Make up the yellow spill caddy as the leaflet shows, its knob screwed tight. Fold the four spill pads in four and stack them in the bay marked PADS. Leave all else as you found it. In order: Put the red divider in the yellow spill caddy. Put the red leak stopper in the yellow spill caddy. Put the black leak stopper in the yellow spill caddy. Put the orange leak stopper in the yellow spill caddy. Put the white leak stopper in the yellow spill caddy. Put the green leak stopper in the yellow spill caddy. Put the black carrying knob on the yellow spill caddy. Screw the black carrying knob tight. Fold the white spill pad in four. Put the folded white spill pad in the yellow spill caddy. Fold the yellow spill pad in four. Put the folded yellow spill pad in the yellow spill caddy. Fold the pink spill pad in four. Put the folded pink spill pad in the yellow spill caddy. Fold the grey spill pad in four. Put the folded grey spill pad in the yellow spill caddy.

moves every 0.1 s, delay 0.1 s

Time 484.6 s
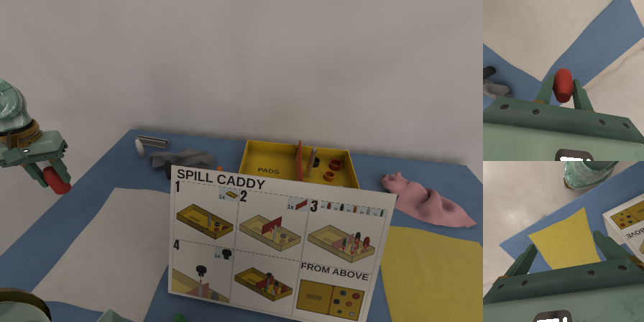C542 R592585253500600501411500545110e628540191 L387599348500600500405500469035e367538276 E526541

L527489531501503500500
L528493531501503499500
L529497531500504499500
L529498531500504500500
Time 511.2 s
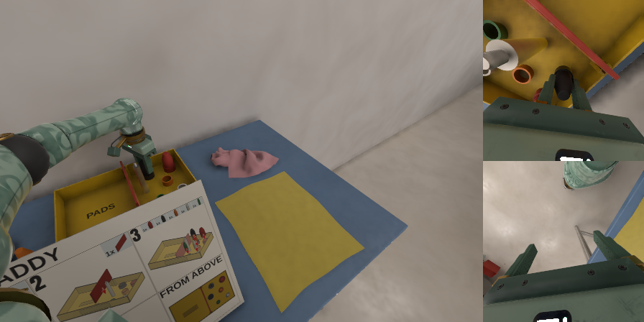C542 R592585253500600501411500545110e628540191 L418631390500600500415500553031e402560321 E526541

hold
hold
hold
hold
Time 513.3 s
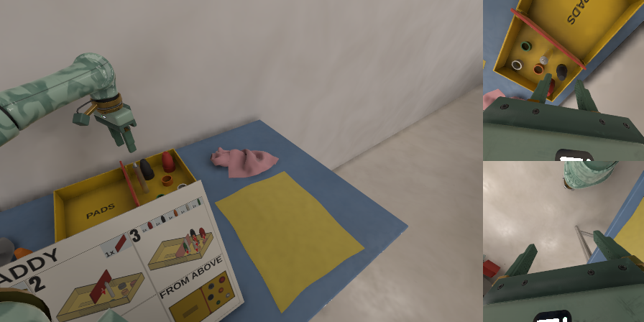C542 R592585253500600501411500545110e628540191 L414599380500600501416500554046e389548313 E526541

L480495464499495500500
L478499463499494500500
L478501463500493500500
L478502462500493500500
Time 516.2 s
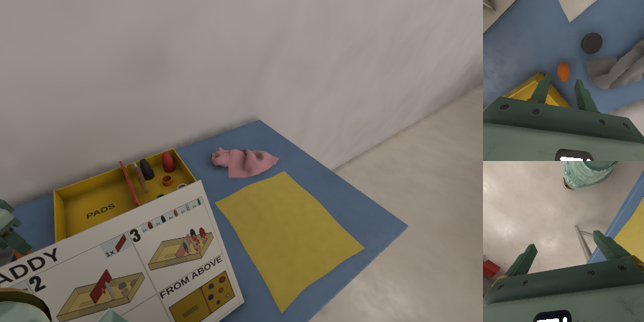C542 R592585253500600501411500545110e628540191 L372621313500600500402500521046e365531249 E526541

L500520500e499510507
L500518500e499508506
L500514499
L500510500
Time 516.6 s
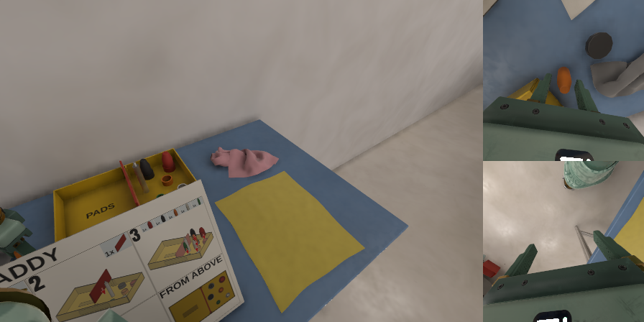C542 R592585253500600501411500545110e628540191 L372629313500600500402500521046e365535252 E526541

hold
L500501499
hold
hold
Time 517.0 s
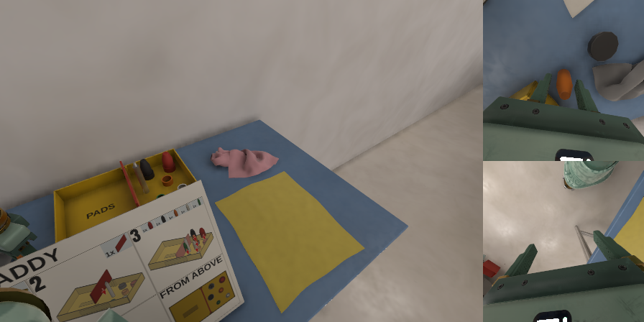C542 R592585253500600501411500545110e628540191 L372632313500600500402500521046e365536254 E526541

L500500500500500500493
hold
L500500500500500500493
L500499500
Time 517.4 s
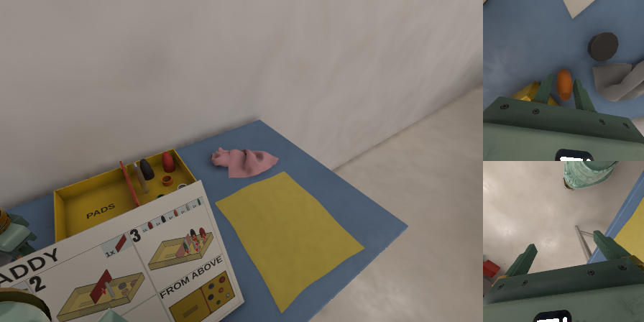C542 R592585253500600501411500545110e628540191 L372633313500600500402500521039e365536254 E526541

L500499500500500500493
hold
L500500500500500500493
hold
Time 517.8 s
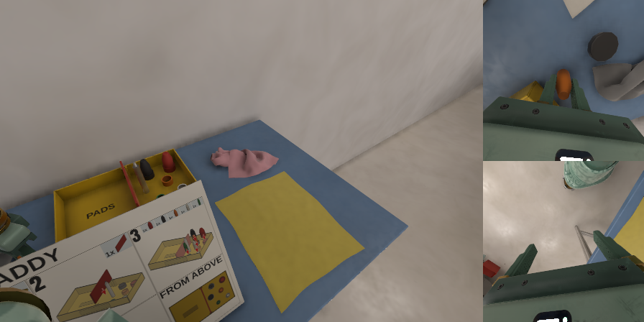C542 R592585253500600501411500545110e628540191 L372632313500600500402500521027e365536254 E526541

L500500500500500500493
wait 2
L500492500
L500482500
L500474499e502491489
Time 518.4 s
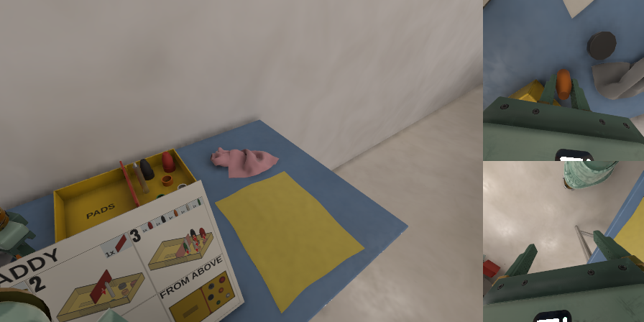C542 R592585253500600501411500545110e628540191 L372630313500600500402500521027e365535253 E526541

L500467500e502491487
L501462501e503488488
L502460502e503485492
L508462508e502486500
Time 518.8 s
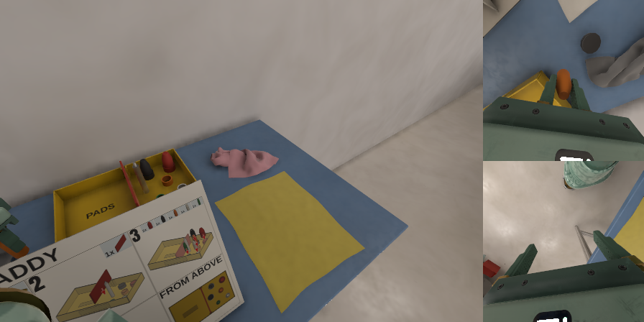C542 R592585253500600501411500545110e628539191 L372615314500600500402500521027e366530248 E526541

L514464515e501488509
L519467520e500491514
L522471523
L524478526
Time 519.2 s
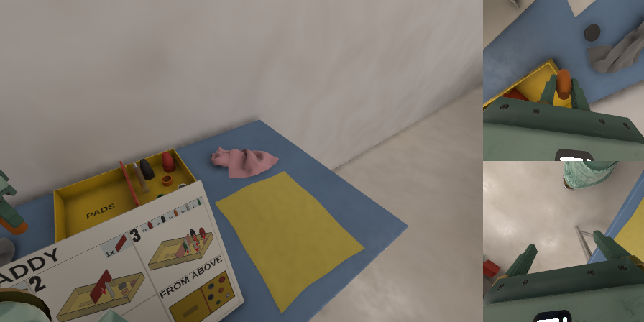C542 R592585253500600501411500545110e628540191 L378600320500600500402500521027e366525250 E526541

L527487528
L529494530
L530499531e501510536
L531500531e502514536
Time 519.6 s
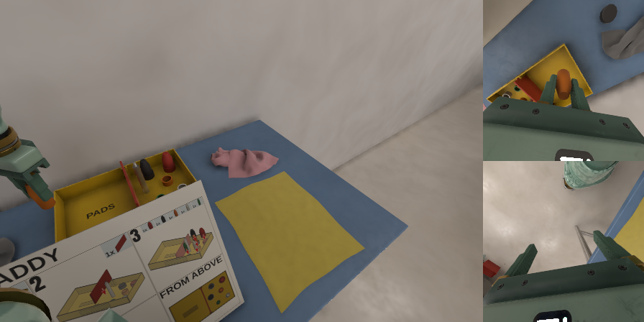C542 R592585253500600501411500545110e628540191 L390595332500600499402500521027e366524263 E526541

L531500531501500500500e504515536
L530500531
L530500531
L531500531
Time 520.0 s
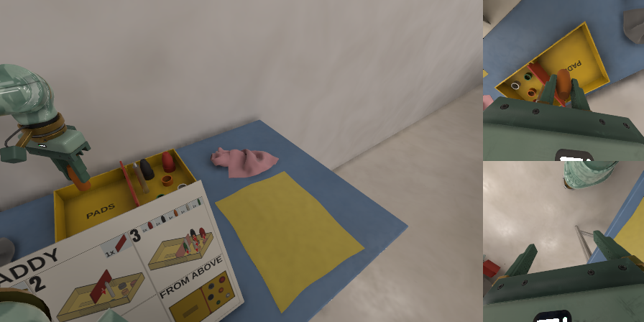C542 R592585253500600501411500545110e628540191 L404595345500600499402500522027e369530280 E526541

L531500531501500499500
L530500530
L530500530501499500500
L530500530
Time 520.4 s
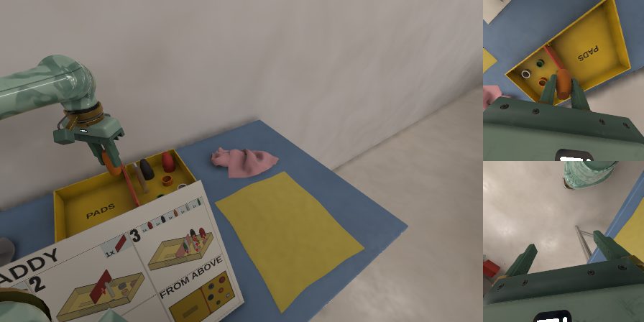C542 R592585253500600501411500545110e628540191 L417595359501600499402501521027e375540297 E526541

L530501530
L530501530
L528504530e530511529
L521514527
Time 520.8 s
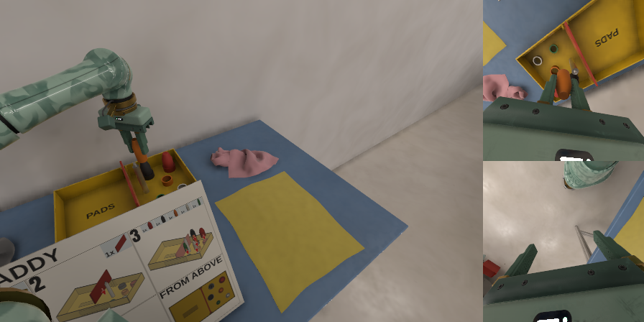C542 R592585253500600501411500545110e628540191 L431595372500600499402501521027e387549311 E526541

L514524524
L508533518
L504537512
L501537505
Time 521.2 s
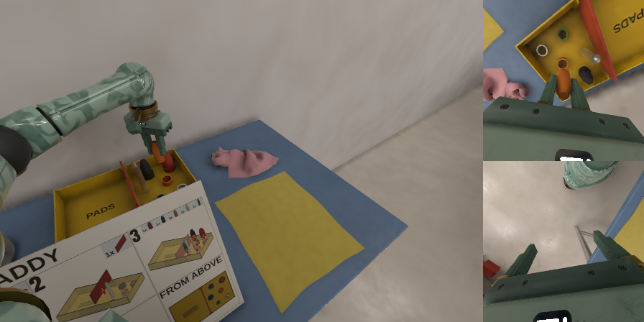C542 R592585253500600501411500545110e628540191 L437607381500600499402500521027e398555319 E526541

L499533501
L498527499
L498520499
L499510500
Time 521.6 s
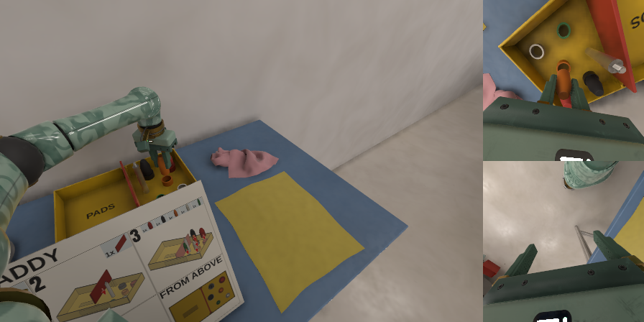C542 R592585253500600501411500545110e628540191 L437621382500600500402500521027e400561319 E526541

L500503500
hold
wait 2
L500501498
L500503497
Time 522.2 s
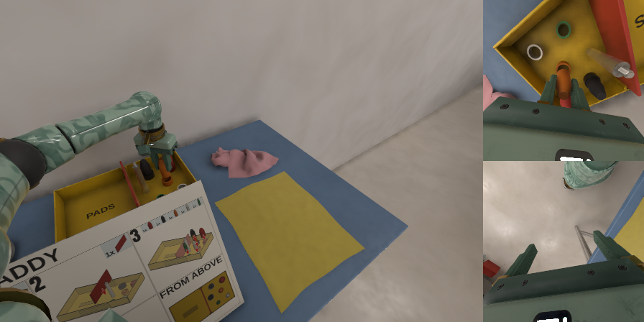C542 R592585253500600501411500545110e628540191 L437622382500600500402500521027e401562319 E526541

L500504497
L500504499
L500504499
L500504499
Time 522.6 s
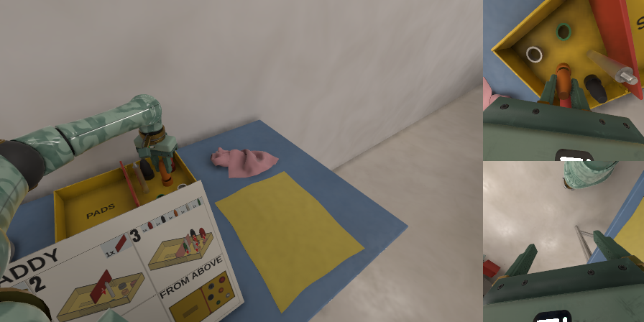C542 R592585253500600501411500545110e628540191 L437624381500600500402500521027e400562319 E526541

L500504500
L500504500
L500504500
L499504500
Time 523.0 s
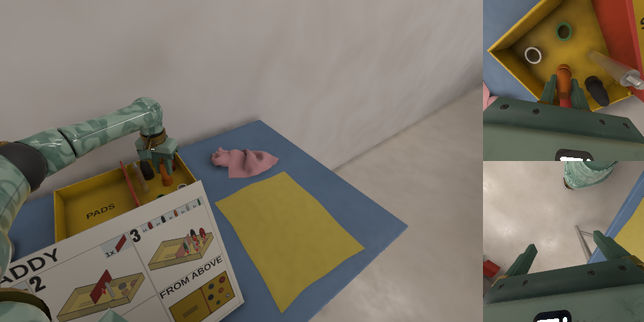C542 R592585253500600501411500545110e628540191 L437626381500600500402500521027e401563319 E526541

L499503499
L500503499
L500504500
L500504500
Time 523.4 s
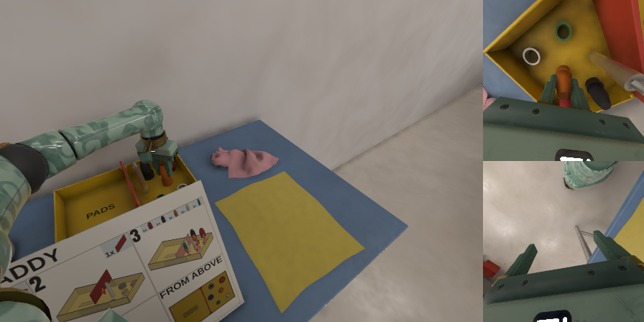C542 R592585253500600501411500545110e628540191 L437628381500600500402500521027e401564318 E526541

L500504500
L500504499
L500504499
L499504500500501500500
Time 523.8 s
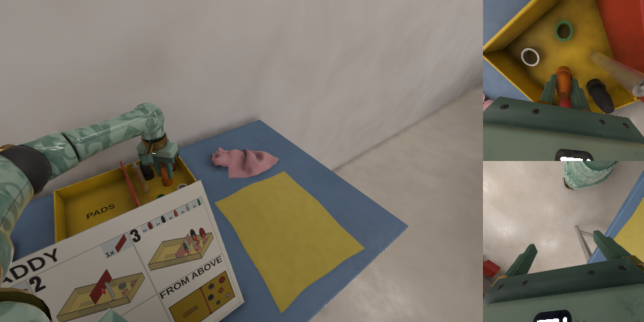C542 R592585253500600501411500545110e628540191 L437630381500600500402500521027e401565318 E526541

L499505500
L499506500
L500500500
hold
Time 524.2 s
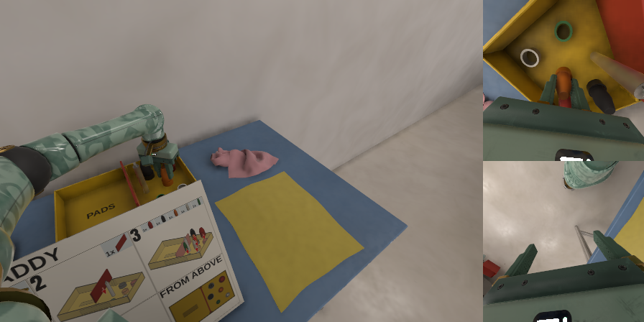C542 R592585254500600501411500545110e628540191 L437631382501600500402501522027e401565319 E526541

hold
hold
hold
hold
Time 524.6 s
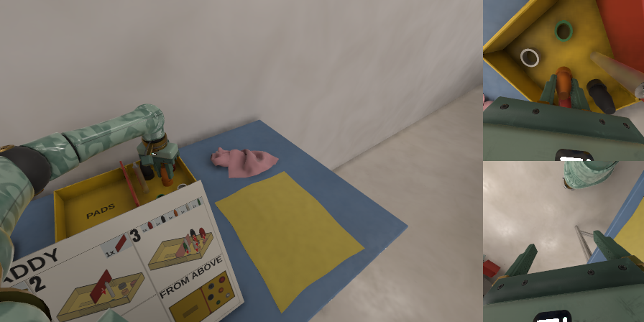C542 R592585253500600501411500545110e628540191 L437630382500600500402500522027e401565319 E526541

L499500500500500500515
hold
hold
hold
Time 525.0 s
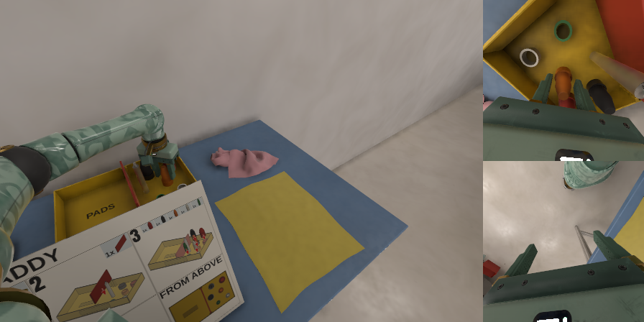C542 R592585253500600501411500545110e628540191 L437631381500600500402500522042e401565318 E526541

L500496499
L500488499
L500479500
L500471500
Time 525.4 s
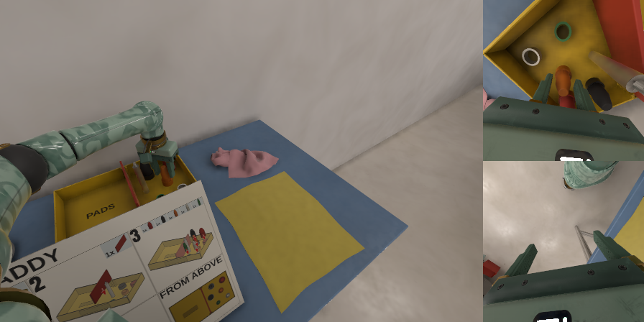C542 R592585253500600501411500545110e628540191 L437627381500600500402500522042e401564318 E526541

L501464500
L500460499
L497460494
L492462486
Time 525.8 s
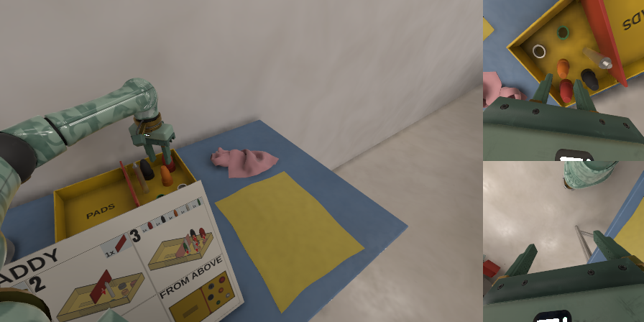C542 R592585253500600501411500545110e628540191 L437611381500600501402500522042e399558319 E526541

L486467480
L481472476
L476480475499501500500
L470489475499502500500
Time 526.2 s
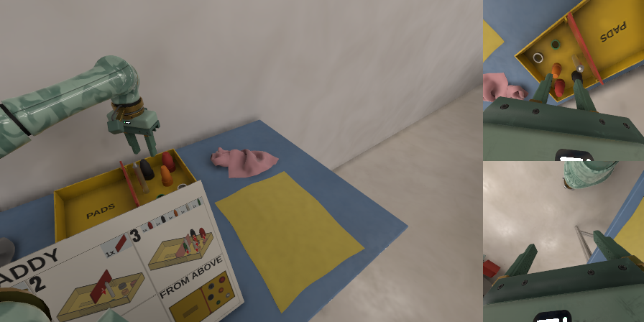C542 R592585253500600501411500545110e628540191 L430598372500600501402500522042e390551313 E526541

L465496476499503500500
L463499476499504500500
L462500476499504500500
L462500476499503500500
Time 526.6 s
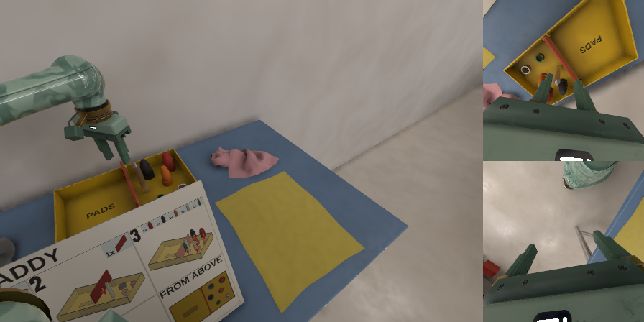C542 R592585253500600501411500545110e628540191 L415597362500600500404500527042e378543301 E526541

L463500476500503500500
L463500476500504500500
L463499476499504500500
L463499476499503500500e491485469
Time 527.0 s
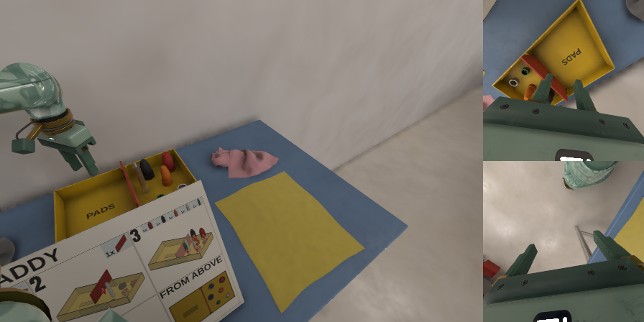C542 R592585253500600501411500545110e628540191 L398597352500600500405500532042e371533287 E526541

L463500476499503500500
L463500476500504501500
L463500476500504501500
L463499475499503500500
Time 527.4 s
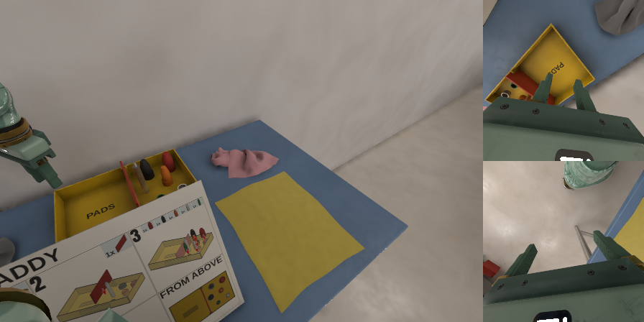C542 R592585253500600501411500545110e628540191 L382597342500600500407500537042e368526274 E526541

L462499475499503500500
L463500476500503500500e498498476
L464500476500503500500e498501477
L463500476499503501500e499501480
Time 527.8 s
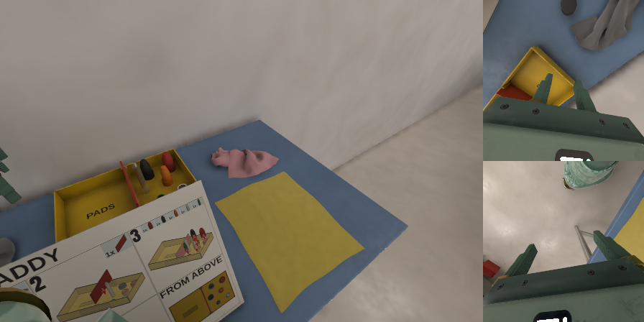C542 R592585253500600501411500545110e628540191 L366597332501600500409500541042e367524262 E526541

L462500476499504501500
L463500476500504500500
L463500476500503500500
L463501476499503501500
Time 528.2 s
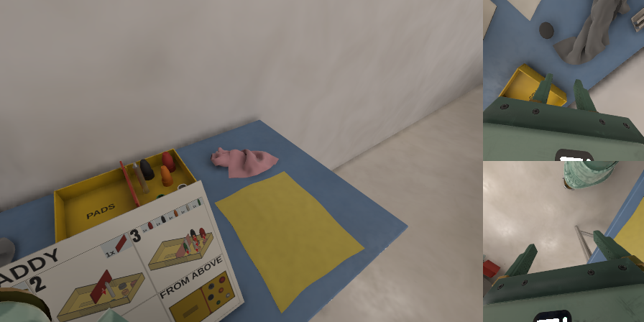C542 R592585253500600501411500545110e628540191 L349598322501600500411500546042e366524254 E526541

L463503477499504501500e499510491
L462506479500505500500
L462509481500505500500
L462509481499505501500
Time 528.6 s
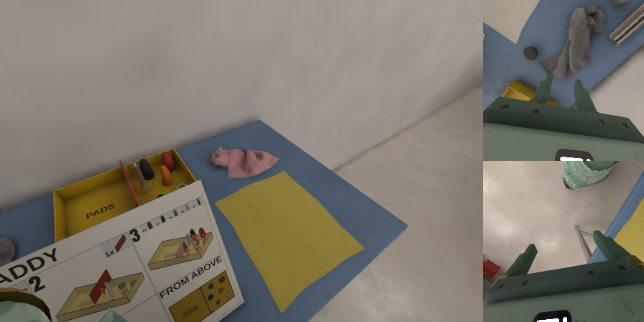C542 R592585253500600501411500545110e628540191 L332600313501600500415500552042e366528250 E526541

L464509482499505501500
L467508483500504500500
L471507485500504500500
L477505488500503501500
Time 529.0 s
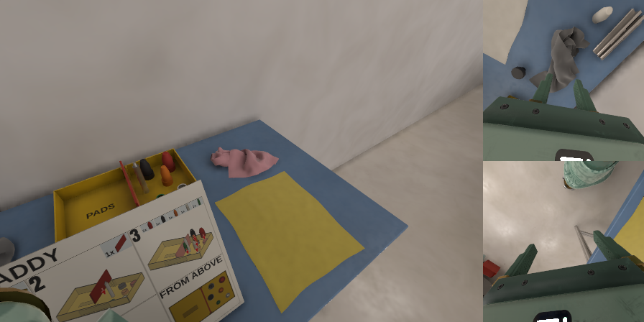C542 R592585253500600501411500545110e628540191 L317604305501600500419501558042e365534252 E526541

L486503493
L494501498499501501500
L498500500
hold
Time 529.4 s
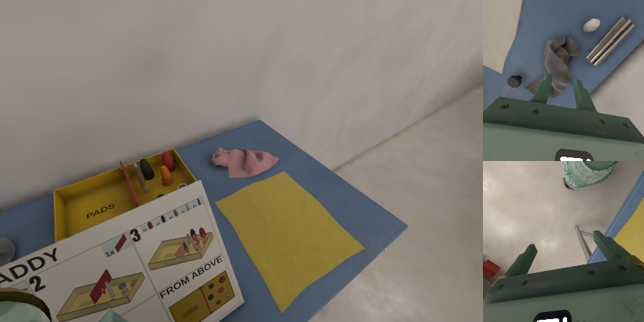C542 R592585253500600501411500545110e628540191 L312605303500600500420500560042e364537255 E526541

hold
B498501500
B491504499
B482509498
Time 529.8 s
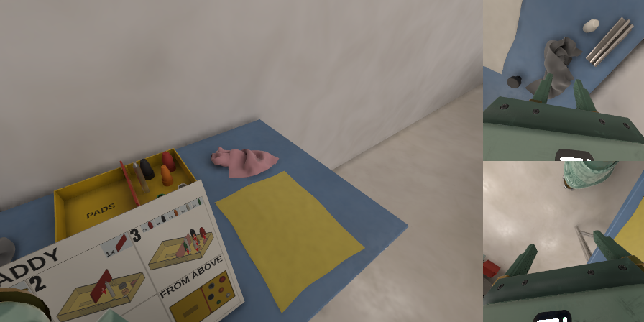C542 R592585253500600501411500545110e628540190 L312605303500600499420500560042e364537255 E526541

B474513498
B467516498
B464518497
B464518497
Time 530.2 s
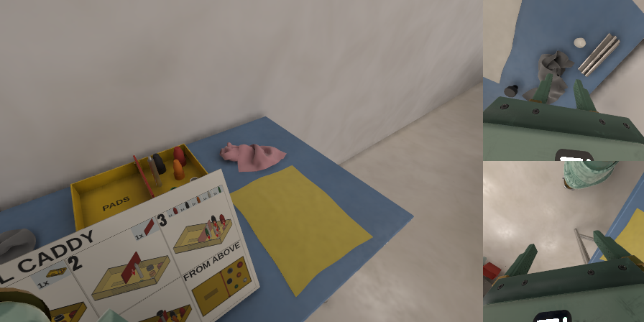C542 R592585253500600501411500545110e630540192 L312605303500600499420500560042e366537256 E526541

B467516497
B473513497
B480510498
hold
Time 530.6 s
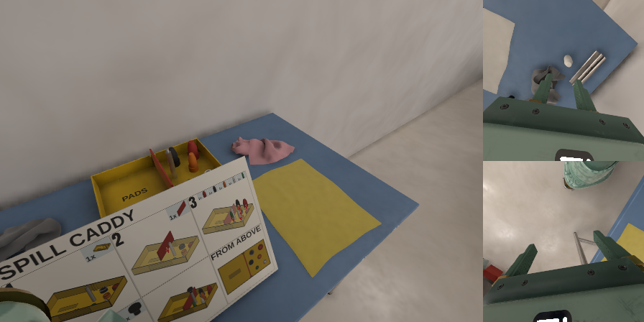C542 R592585253500600501411500545110e630540192 L312605303500600500420500560042e366537256 E526541

hold
hold
hold
hold
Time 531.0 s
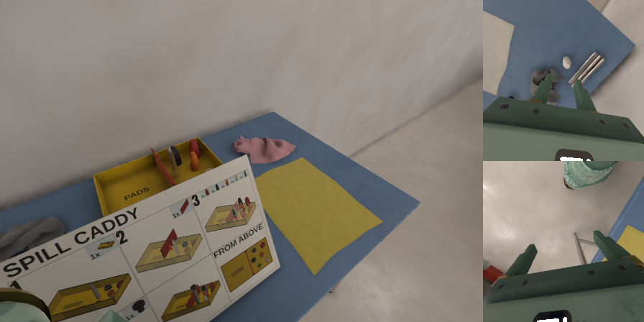C542 R592585253500600501411500545110e628540190 L312605303500600499420500560042e364537254 E526541

hold
hold
hold
hold
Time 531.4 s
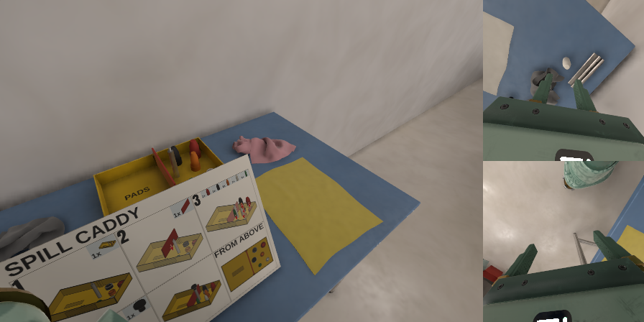C542 R592585253500600501411500545110e628540191 L312605303500600499420500560042e364537255 E526541

hold
L499505500
L498511500
L497516500
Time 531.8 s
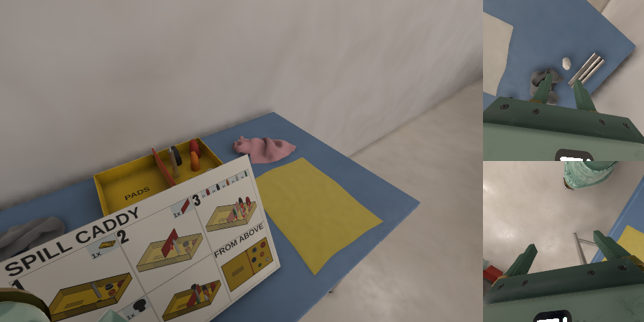C542 R592585253500600501411500545110e628540191 L311607303500600499420500560042e364537255 E526541

L496520500
L496524500
L496527500
L498527500
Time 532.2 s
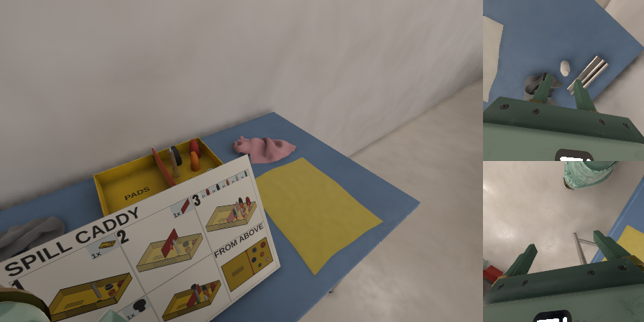C542 R592585253500600501411500545110e628540191 L310616303500600500420500560042e364542258 E526541

L499527500
L500525499
L500522499
L500518500
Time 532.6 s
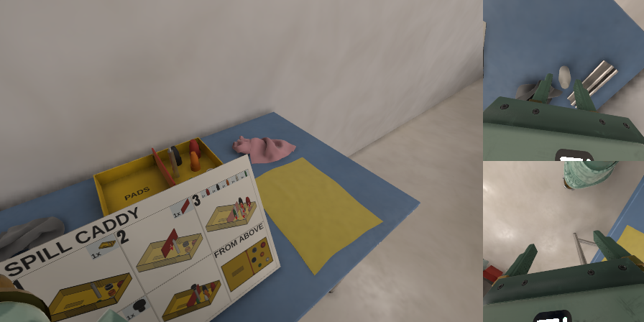C542 R592585253500600501411500545110e628540191 L309628303500600500420500560042e365549262 E526541

L500513500500500500500
L500507499
hold
hold
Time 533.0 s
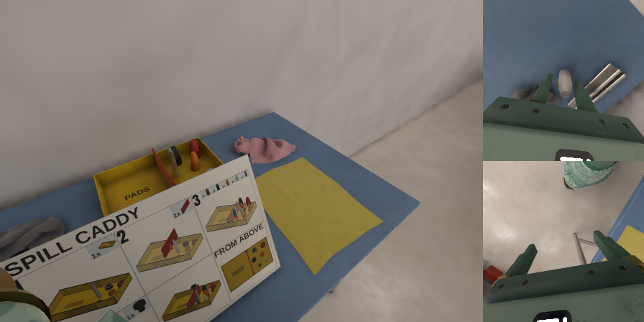C542 R592585253500600501411500545110e628540191 L309633303500600500420500560042e366553264 E526541

hold
L500500500500500500493
hold
L500499500500500500493
hold
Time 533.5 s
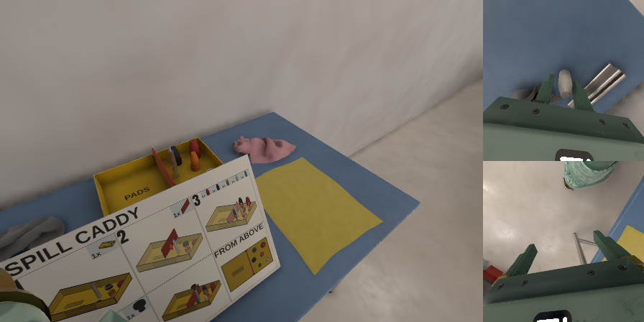C542 R592585253500600501411500545110e628540191 L309633303500600500420500560035e366553264 E526541

L500500500500500500493
hold
L500500500500500500493
hold
L500500500500500500493
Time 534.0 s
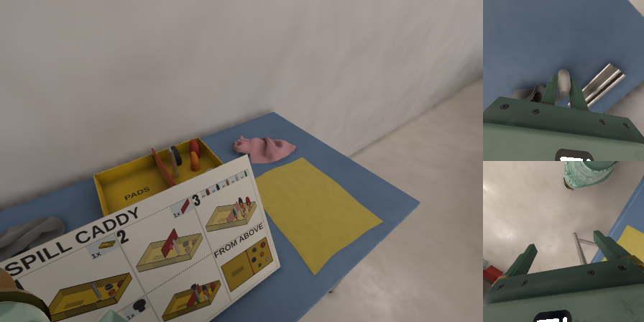C542 R592585253500600501411500545110e628540191 L309632303500600500420500560023e366553265 E526541

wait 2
L500492500
L500482500
L500473499
L500466500
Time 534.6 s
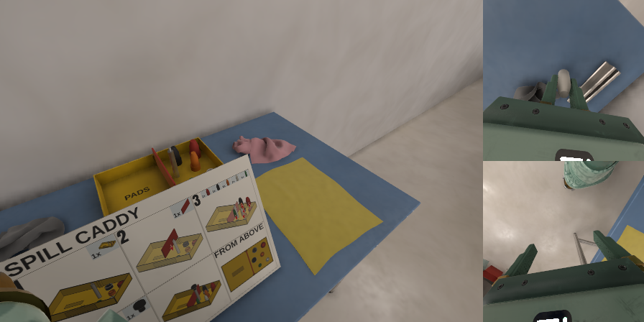C542 R592585253500600501411500545110e628540191 L309627303500600500420500560023e365551263 E526541

L501461501
L504459502
L513463507
L521468511
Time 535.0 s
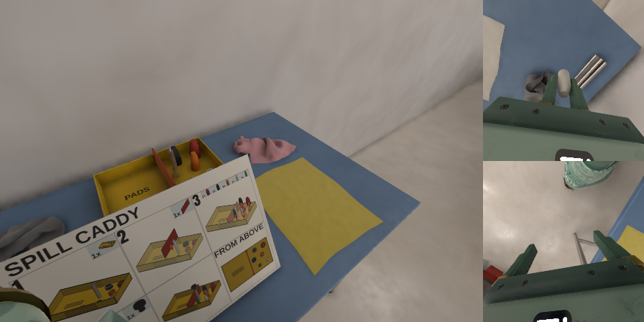C542 R592585253500600501411500545110e628540191 L311611304500600499420500560023e364541258 E526541

L527472514
L531474516
L533477517501500500500
L535482518
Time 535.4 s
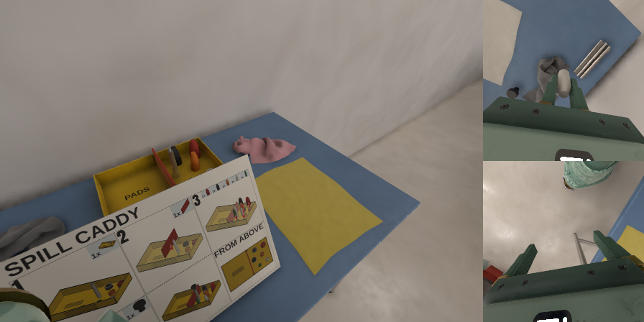C542 R592585253500600501411500545110e628540191 L323599310499600499420500560023e365532253 E526541

L536490520500498499500
L537496521
L538500522501498499500
L539500522501498499500
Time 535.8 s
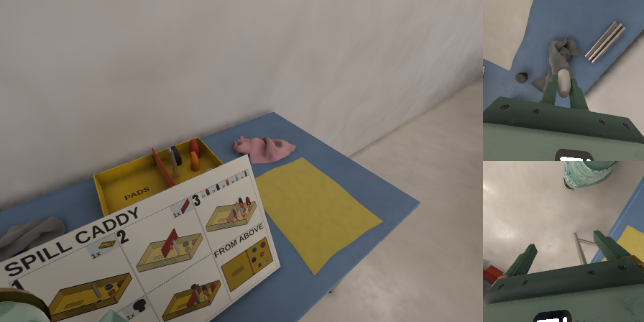C542 R592585253500600501411500545110e628540191 L339595318499600499419500559023e366525252 E526541

L539500522501498499500
L539500522500498500500e500498513
L539501522500498500500e500500515
L538501522501498499500e500500517
